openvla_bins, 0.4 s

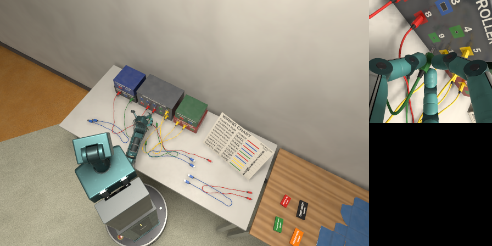R -249 -39 1727, 40 -32 86, 91 5 -41, 11, tips 0 -15 152, 9 5 151, -13 7 152. Base. Camera 2449, 8 -46 -88

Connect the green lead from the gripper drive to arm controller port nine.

150 131 166 130 136 140 0 128 129 128 126 127 127 129 127 128 128 128 128
